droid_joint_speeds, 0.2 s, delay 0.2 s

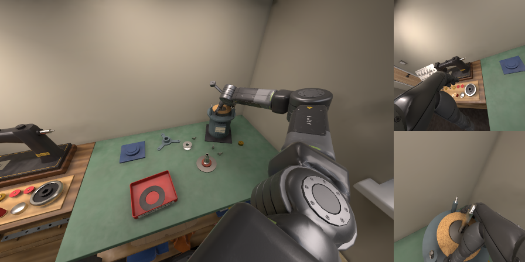R joints 106 81 -119 80 -131 56 -71, 479 -681 202, 40 -2 -92, 11 -99 7, 96, tips 15 -19 119, 21 105 124, 4 101 126, -12 97 122, -28 107 100. L joints 111 37 -85 95 -104 86 -122, 530 146 418, 0 0 -100, -100 0 0, 96, tips 15 12 123, 21 -106 124, 4 -106 125, -13 -107 122, -28 -104 102. Torso joints 350. Base. Head -44 40. Camera 57 -61 651, 54 -53 -65, -69 -72 1

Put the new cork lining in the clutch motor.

[0.00, 0.00, 0.00, 0.00, 0.00, 0.00, 0.00, 0.00, 0.001, -0.016, -0.008, 0.001, 0.014, -0.008, -0.002, 0.016, 0.000, 0.000, 0.007, 0.000, 0.000, 0.009, -0.005, 0.00, 0.00, 0.00, 0.00, 0.00, 0.00, 0.00, 0.00, 0.000, 0.000, 0.000, 0.000, 0.000, 0.000, 0.000, 0.000, 0.000, 0.000, 0.000, 0.000, 0.000, 0.000, 0.000, 0.000, 0.000, 0.000, 0.00, 0.00, 0.00]
